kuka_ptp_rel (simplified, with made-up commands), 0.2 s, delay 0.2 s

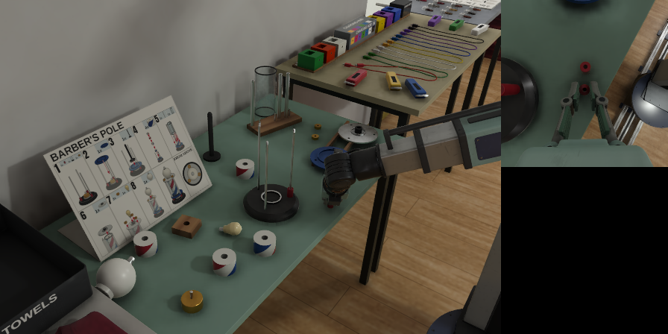R joints 62 67 67 67 -36 -71 102, 197 -547 29, -49 -28 -83, -49 87 0, 17. Torso joints 695. Base. Camera 1225 -81 893, -67 -49 -56, -59 80 0

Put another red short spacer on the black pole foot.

PTP_REL {A1 -0.10, A2 1.08, A3 -2.4, A4 -2.4, A5 0.23, A6 -0.92, A7 -0.59}
GRIP(9.0)
